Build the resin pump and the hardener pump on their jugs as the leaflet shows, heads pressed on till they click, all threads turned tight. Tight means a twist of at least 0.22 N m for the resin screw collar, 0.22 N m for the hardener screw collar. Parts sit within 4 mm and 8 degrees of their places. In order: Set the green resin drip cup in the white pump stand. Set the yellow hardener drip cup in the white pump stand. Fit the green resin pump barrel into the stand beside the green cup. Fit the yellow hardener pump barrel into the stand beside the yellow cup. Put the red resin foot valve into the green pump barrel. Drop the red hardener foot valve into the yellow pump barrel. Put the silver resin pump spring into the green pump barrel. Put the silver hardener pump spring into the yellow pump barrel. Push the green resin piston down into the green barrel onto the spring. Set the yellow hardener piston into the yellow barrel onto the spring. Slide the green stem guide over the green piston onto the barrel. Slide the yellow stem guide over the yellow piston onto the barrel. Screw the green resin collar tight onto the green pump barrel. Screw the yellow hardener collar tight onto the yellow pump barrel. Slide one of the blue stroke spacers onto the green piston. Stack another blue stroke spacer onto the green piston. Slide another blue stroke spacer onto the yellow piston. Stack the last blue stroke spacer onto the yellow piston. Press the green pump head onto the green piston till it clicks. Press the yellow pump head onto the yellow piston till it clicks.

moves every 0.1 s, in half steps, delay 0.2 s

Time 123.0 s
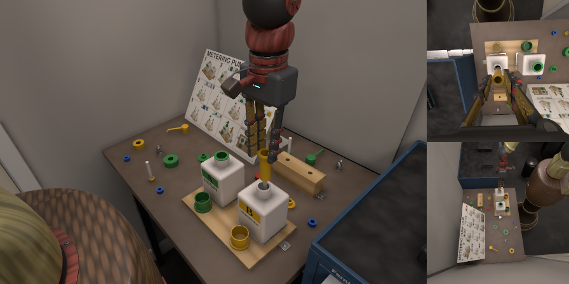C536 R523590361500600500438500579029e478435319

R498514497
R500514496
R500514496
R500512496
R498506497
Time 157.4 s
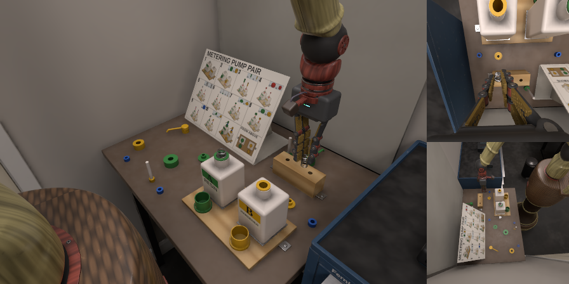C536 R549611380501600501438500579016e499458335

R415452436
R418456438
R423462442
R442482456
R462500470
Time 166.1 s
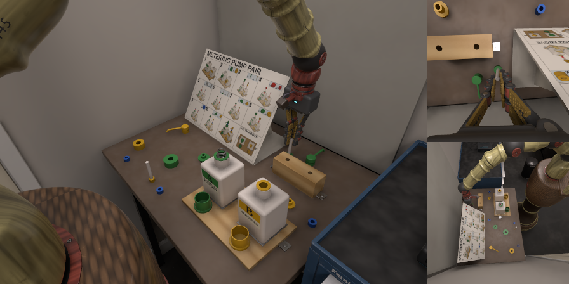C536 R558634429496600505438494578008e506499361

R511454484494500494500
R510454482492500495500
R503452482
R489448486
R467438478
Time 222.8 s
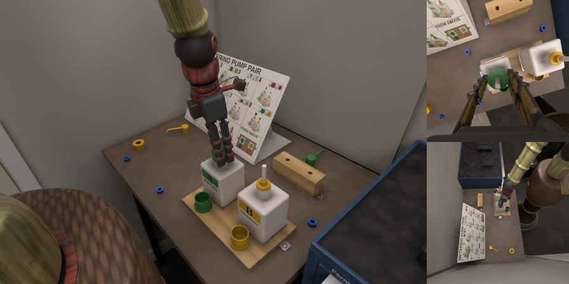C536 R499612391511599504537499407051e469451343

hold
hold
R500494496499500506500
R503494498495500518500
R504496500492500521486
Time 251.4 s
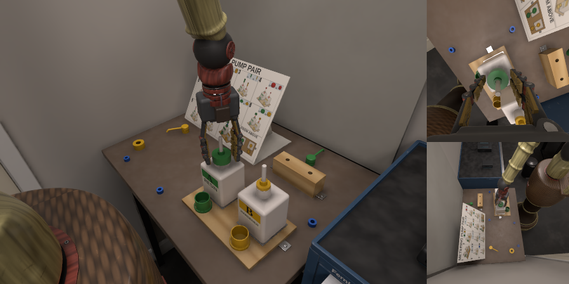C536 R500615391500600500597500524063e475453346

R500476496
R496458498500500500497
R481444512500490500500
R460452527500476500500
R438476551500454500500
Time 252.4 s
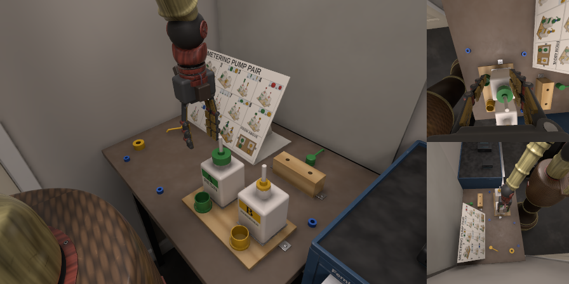C536 R483609405501600500574499567060e462452352

R431524553501420502500
R433524554501420502500
R434524553501420502500
R437524554501420502500
R436524552501420502500
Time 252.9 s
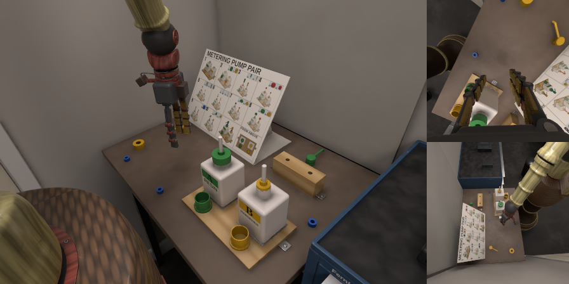C536 R466616420501600499514501599060e453460362

R436524552503420501500
R434522553503420501500
R433522554501420502500
R431524555501420502500
R429526556501420502500
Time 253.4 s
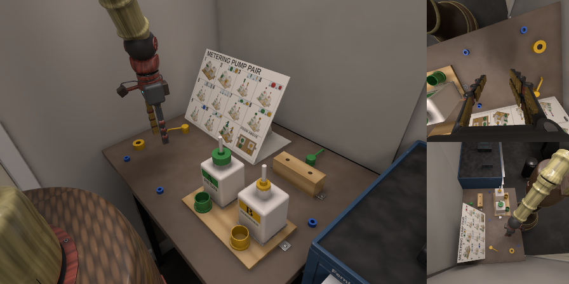C536 R450622434501600500447501585060e443470371

R427526560503420501500
R425526561503422501500
R423530562501426502500
R427534557501432502500
R447534543501454502500
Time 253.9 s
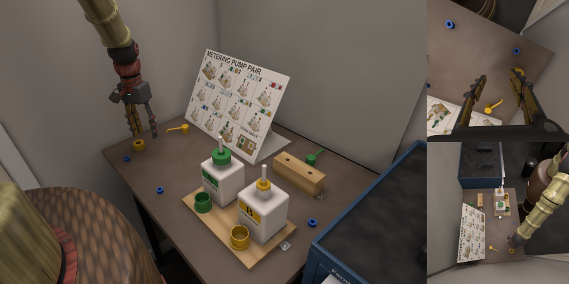C536 R432630450501600500405501532060e433484379

R468530525503476501500
R488516507503492501500
hold
hold
hold
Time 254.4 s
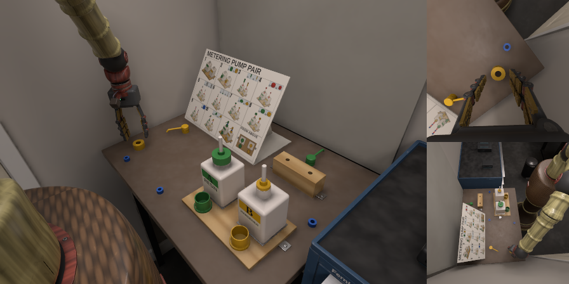C536 R422638458501600500400501503060e428493383

hold
R499514498
R500530496
R500538493
R499532498500500500478
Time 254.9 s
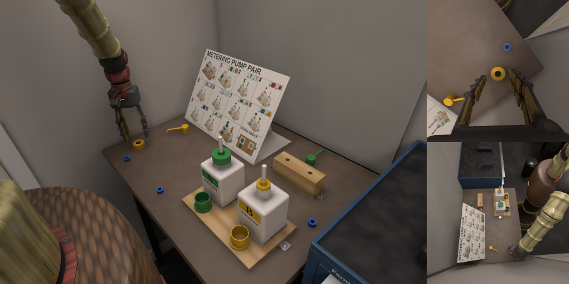C536 R422639458500600500400500503060e428495384

R499526498
R500524496
R500512496
hold
R499494498
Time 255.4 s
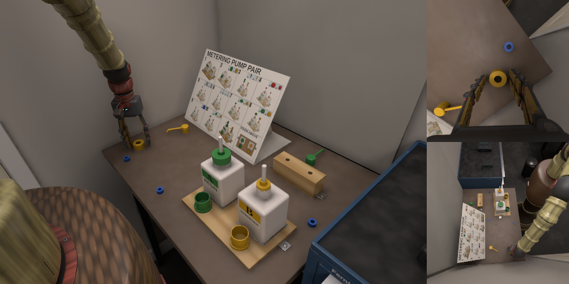C536 R422648458500600499400500503057e428502385

hold
hold
hold
R501496497502500499496
hold
hold
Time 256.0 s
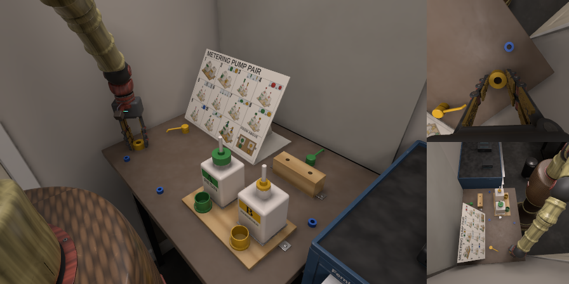C536 R422648458500600500400500503041e428501385

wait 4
R499494498
hold
hold
hold
R500476496
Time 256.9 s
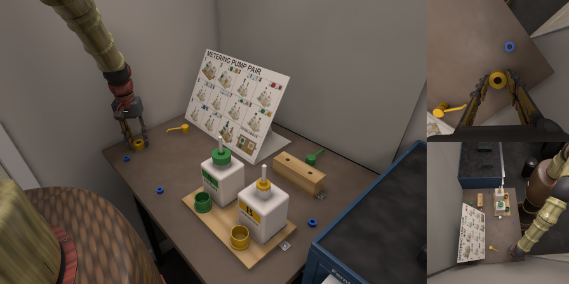C536 R422648458501600500400501503041e428501385

R502452492
R510426475501494502500
R520418449498486501500
R532422428498478501500
R540432413497472499500
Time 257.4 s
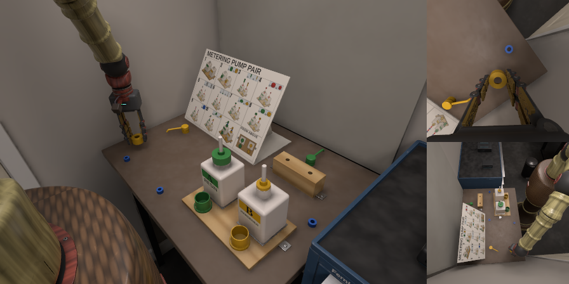C536 R424637453500600501400500499041e430488381

R546448405497468499500
R551454404499466498500
R555460404497464499500
R559462406497462499500
R562462407497460499500
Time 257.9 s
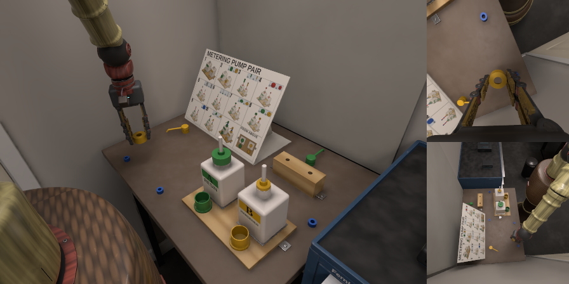C536 R436623431500600501404500472041e437468369

R565462407499458498500
R567462411499458498500
R568462412499458498500
R571462418497458499500
R575462417497456499500
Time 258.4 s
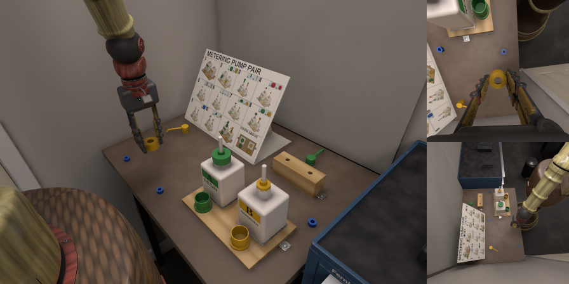C536 R452614410500600501420501440041e446454356

R579462422499456498500
R580462424499456498500
R582462427499458498500
R585462428499458498500
R588462433499458498500
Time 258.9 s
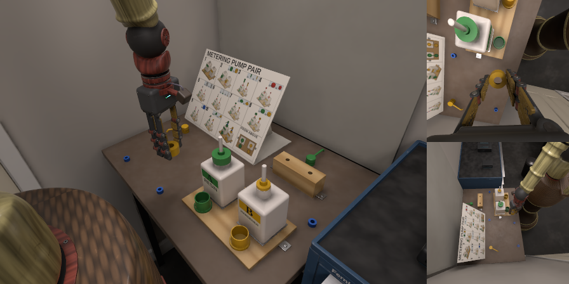C536 R471606391500600501447500415041e457444342

R589462435499460498500
R591464438499460498500
R593464441499462498500
R595462445499464498500
R597462448498464497500
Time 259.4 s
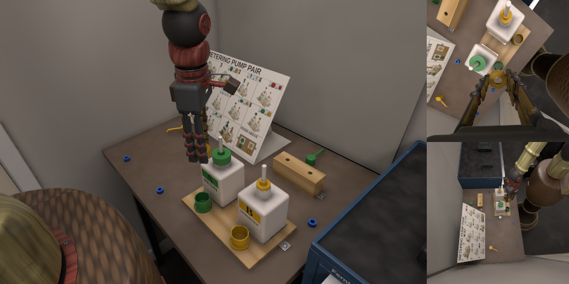C536 R494597375499600501480501402041e466437328

R601466451498466497500
R601476453499470498500
R590502460499478498500
R572530469499486498500
R540544482
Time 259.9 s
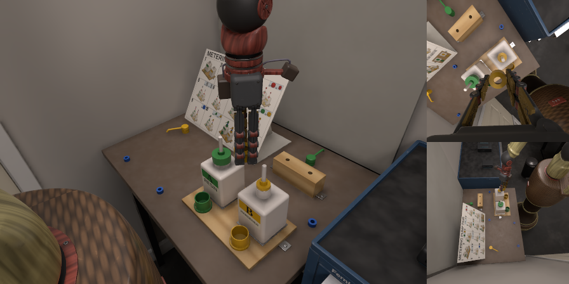C536 R518591363499600501506501400041e476435320

R517540494499498498500
R502522499
hold
R498498497
hold
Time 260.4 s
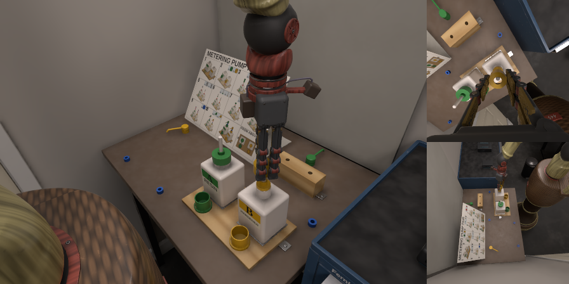C536 R523599362500600500509500400041e482441323

hold
hold
hold
hold
hold
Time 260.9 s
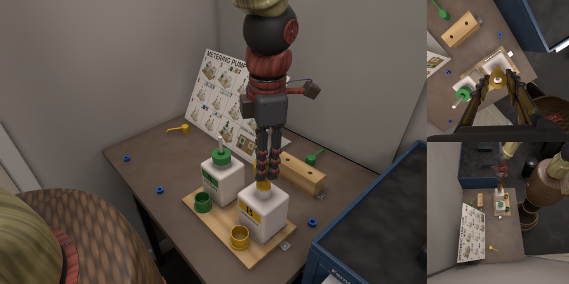C536 R523600361500600500509500400041e482441323

R501510497
R503522498
R503532498
R503528498
R501524497
R499516498
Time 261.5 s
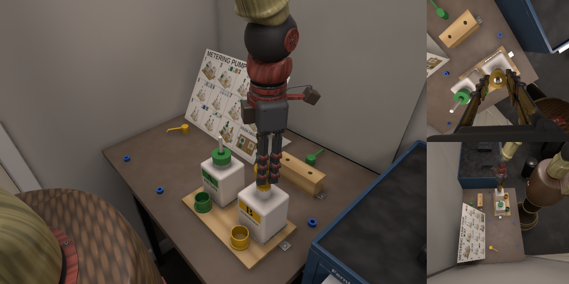C536 R524605361500600500509500400041e486445326

R498508497
R498502497
hold
hold
R501500497
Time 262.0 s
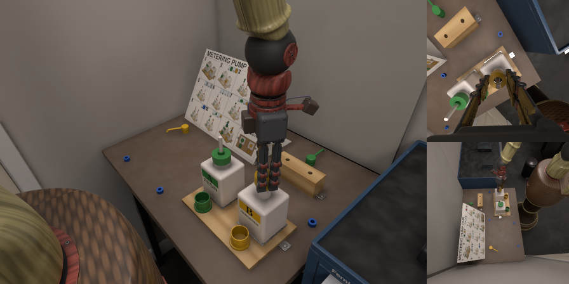C536 R524608361500600500509500400041e487446327

R500502496
R500506496
R498506497
R498504497
hold
hold
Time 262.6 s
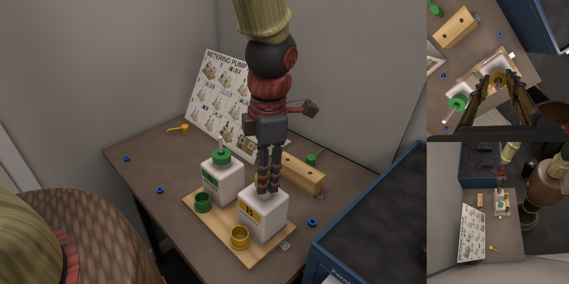C536 R524610361500600500509500400041e488448328

hold
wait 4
R500504496
R500510496
R500510496
hold
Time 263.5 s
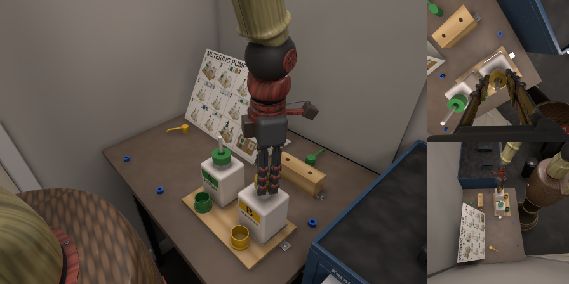C536 R524611361500600500509500400041e488448328

hold
R498504497500542500500
R498504497500584500500
R500504496500608500500
R500504496500610500500
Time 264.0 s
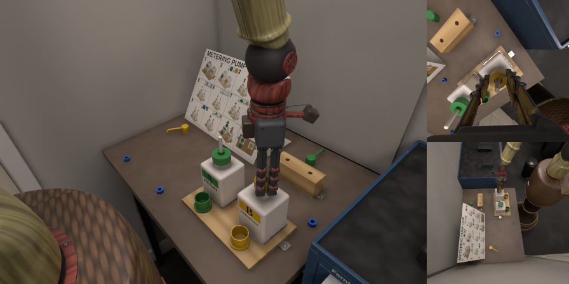C536 R524611361500600501483501402041e488448328

R500504496498612501500
R501504497498612501500
R499502498500612500500
R499502498502612499500
R499502498500612500500
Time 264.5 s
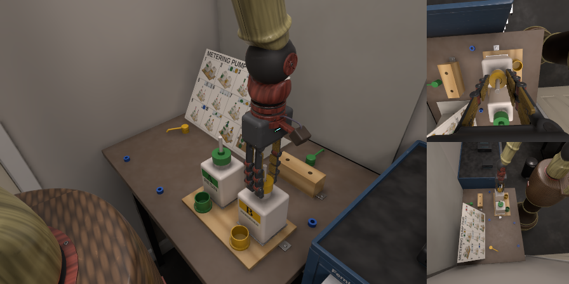C536 R524612361500600500410500457041e489449328

R501502497500610500500
R501502497500610500500
R501502497502612499500
R501502497500612500500
R501502497500610500500
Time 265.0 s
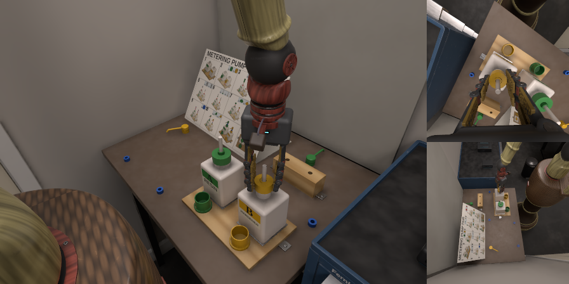C536 R523612361500600500413500549041e489449328

R501502497500610500500
R501502497501612497500
R501502497499612498500
R501500497499612498500
R501500497500610500500
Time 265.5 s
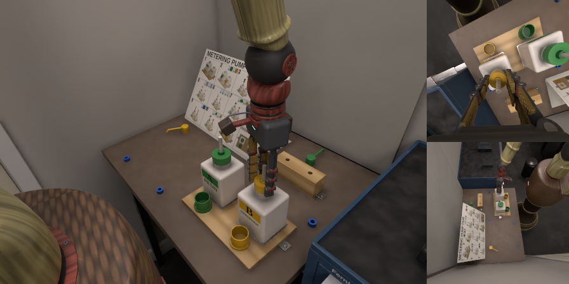C536 R523612361500600500490500599041e489449328

R501500497500610500500
R501500497500612500500
R501500497499612498500
R501500497499610498500
R501500497500610500500
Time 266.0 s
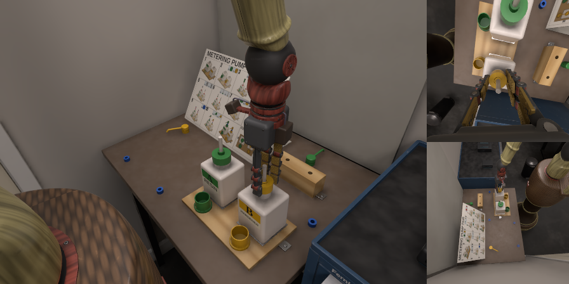C536 R523612361500600500576500565041e489449328

R500500496500612500500
R500500496500612500500
R500500496500610500500
R500500496500604500500
R500500496500570500500
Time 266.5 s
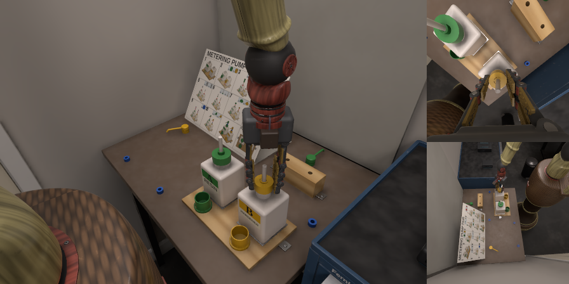C536 R524612361500600500597500476041e489449328

hold
hold
hold
R500500496500500500511
hold
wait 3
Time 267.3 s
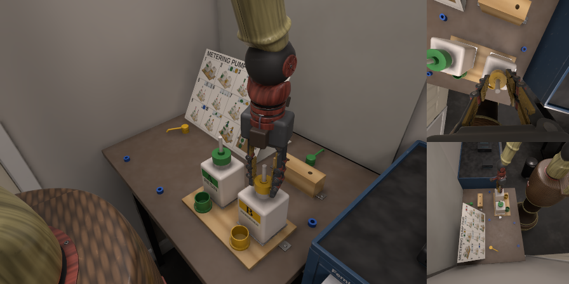C536 R524612361500600500585500448041e489449328

hold
hold
hold
R499496498500476500500
R499496498500432500500
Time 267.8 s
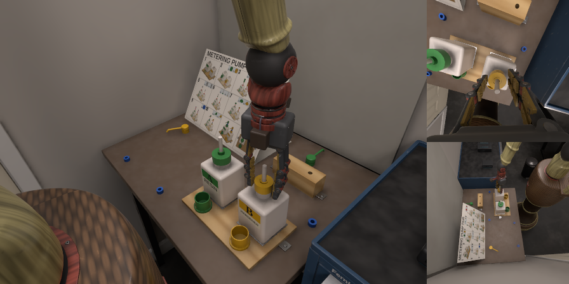C536 R524613361500600500585500448052e489449329

R499498498500398500500
R498498497500384500500
R498498497502382499500
R500496496502382499500
R500496496500382500500
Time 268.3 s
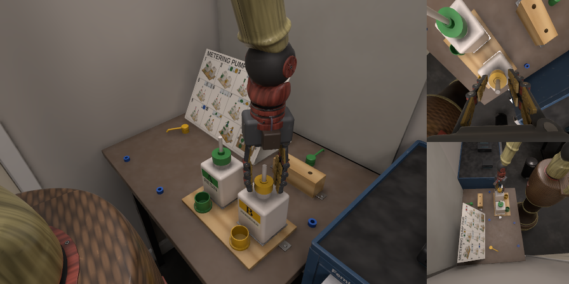C536 R524613361500600500597500525052e489449329

R501496497500382500500
R499496498500382500500
R499496498500384500500
R498496497500384500500
R499498498500382500500
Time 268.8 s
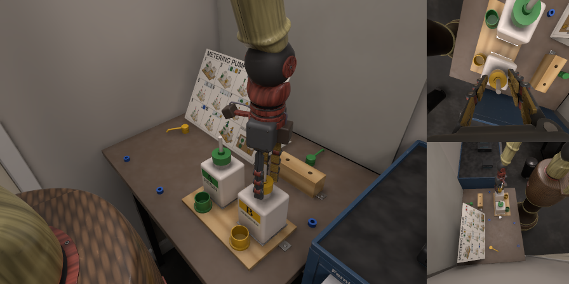C536 R524613361500600500529500596052e489449329

R500498496500382500500
R501498497500382500500
R500496496500384500500
R499496498500384500500
R498496497500382500500
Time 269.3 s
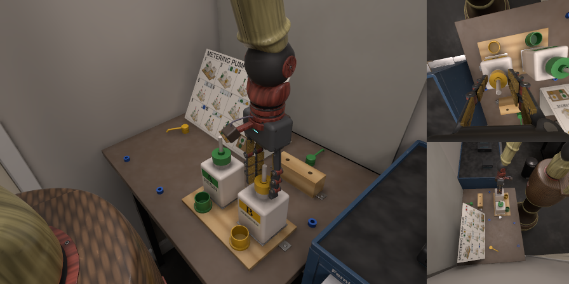C536 R524613361500600500434500575052e489449329

R499496498500382500500
R498498497500382500500
R499498498500382500500
R498498497500382500500
R501496497500384500500
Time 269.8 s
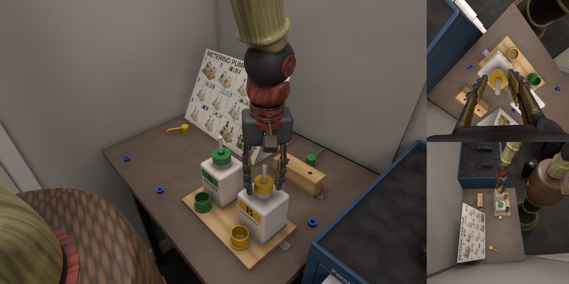C536 R523613361500600500401500483052e489449329

R498496497501384502500
R499496498501382502500
R499496498502382499500
R501498497502382499500
R498498497500382500500
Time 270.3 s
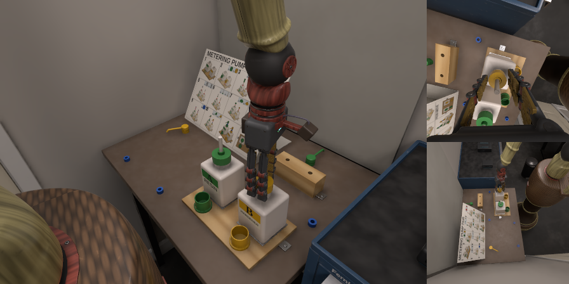C536 R524613361500600500462500407052e489449329

R498496497500382500500
R498496497500408500500
R500496496500450500500
hold
hold
